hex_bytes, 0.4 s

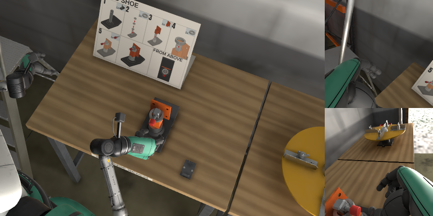R 25 1159 513, 28 69 67, 92 0 -39, 22, tips 15 21 125, 15 72 125, 7 43 72, -10 40 62, -22 40 56. L -371 1143 782, 54 72 45, 64 0 -76, 75, tips 15 -2 125, 23 -92 126, 6 -92 126, -10 -40 66, -21 -39 59. Base. Camera 1344, 4 88 47, 100 -5 0

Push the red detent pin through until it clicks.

805964658800800800C5F8008008008008008008008008008017FF81D80F7FA81280080080080080080037E800800800800800800800800800800800800800800800800800800
